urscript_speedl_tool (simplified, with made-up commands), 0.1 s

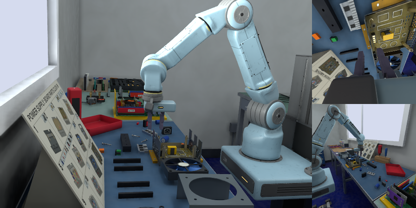R 1 298 1018, 1 100 0, 99 -1 12, 28. Base. Camera 411, 1 21 98, 100 -6 0

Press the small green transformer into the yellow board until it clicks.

speedl(in_tool([0.009, -0.087, 0.020, 0.04, -0.01, 0.05]), a=5)
rq_move(156)
set_base([0.000, 0.000, 0.00])
